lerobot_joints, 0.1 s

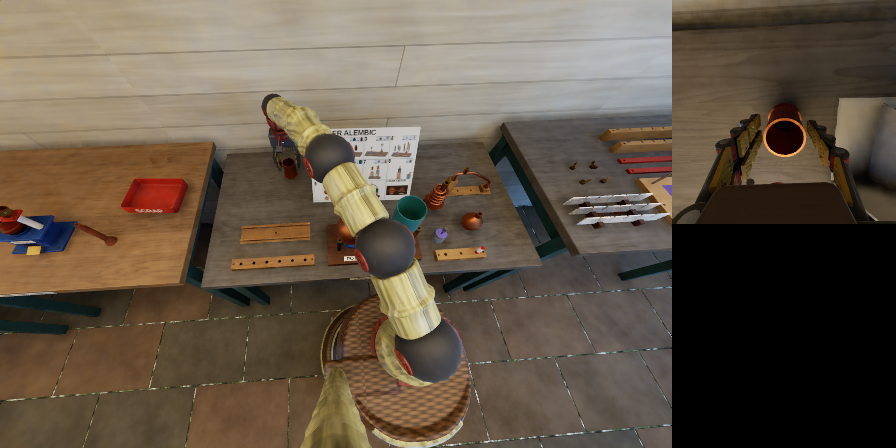R joints -25 58 13 41 0 67 25, 774 350 75, 0 0 -100, 0 -100 0, 68. Torso joints 120. Base. Camera 45 192 871, 46 -3 -89, -6 -100 0
{"j1.pos": -25.2, "j2.pos": 58.3, "j3.pos": 13.2, "j4.pos": 41.1, "j5.pos": 0.1, "j6.pos": 66.7, "j7.pos": 25.1, "grip.pos": 52, "t1.pos": 119.8, "forward.pos": 0.0, "left.pos": 0.0, "turn_left.pos": 0.0}

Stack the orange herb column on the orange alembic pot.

{"j1.pos": -25.2, "j2.pos": 58.3, "j3.pos": 13.4, "j4.pos": 41.2, "j5.pos": 0.1, "j6.pos": 66.2, "j7.pos": 25.1, "grip.pos": 52, "t1.pos": 119.9, "forward.pos": 0.0, "left.pos": 0.0, "turn_left.pos": 0.0}
